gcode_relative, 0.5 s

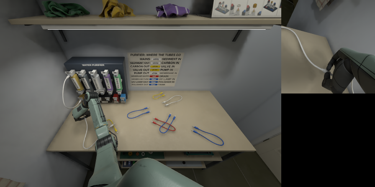R 691 -270 57, 25 -14 -96, 52 85 1, 2, tips 23 37 129, 26 63 131, 8 54 75, -14 52 68. Base. Head -63 43. Camera 67 -74 758, 33 -66 -68, -89 -45 0

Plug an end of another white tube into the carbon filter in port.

G91 G1 X36.0 Y5.1 Z-47.2 A0.1 B1.6 C8.0 S0.0
